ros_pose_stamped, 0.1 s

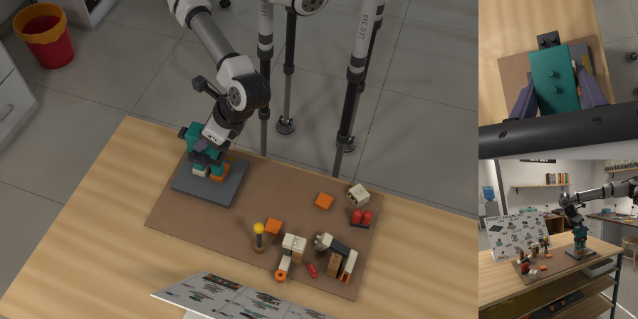R 716 -77 177, 1 -52 -85, -100 0 -1, 47. Base. Camera 1264 283 1025, -51 -26 -82, -39 92 -5
pose: {position: {x: 0.7161, y: -0.0769, z: 0.1773}, orientation: {x: 0.680, y: -0.681, z: 0.193, w: 0.188}}
gripper: {position: 0.0472}
base: {forward: 0.0000, left: 0.0000, turn_left: 0.000}

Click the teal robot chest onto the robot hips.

pose: {position: {x: 0.7160, y: -0.0772, z: 0.1709}, orientation: {x: 0.681, y: -0.681, z: 0.193, w: 0.188}}
gripper: {position: 0.0374}
base: {forward: 0.0000, left: -0.0001, turn_left: 0.000}
